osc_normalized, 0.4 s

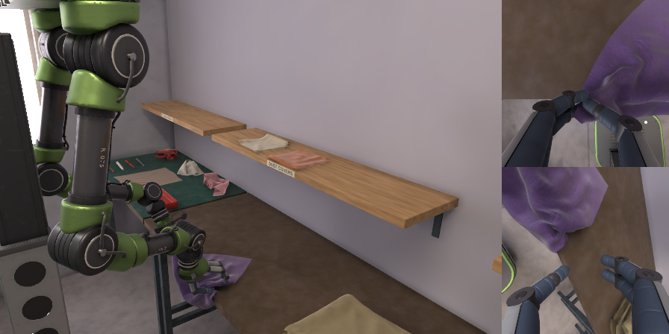R 361 -105 854, 66 4 -75, 73 -25 64, 45, tips 0 -31 146, 12 30 147, -12 30 146. L 367 205 838, 39 15 -91, -11 -97 -21, 0, tips 0 5 143, 12 -4 145, -12 -8 145. Base. Camera -127 -1029 1607, 53 78 -33, 83 -56 0

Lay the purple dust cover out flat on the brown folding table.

[0.263, -0.026, 0.183, 0.096, 0.175, -0.137, 0.28, 0.000, 0.000, 0.000, 0.000, 0.000, 0.000, 0.000, 0.000, 0.000, 0.000, 0.000, 0.000, 0.000, 0.000, 0.000, 1.00, 0.000, 0.000, 0.000, 0.000, 0.000, 0.000, 0.000, 0.000, 0.000, 0.000, 0.000, 0.000]
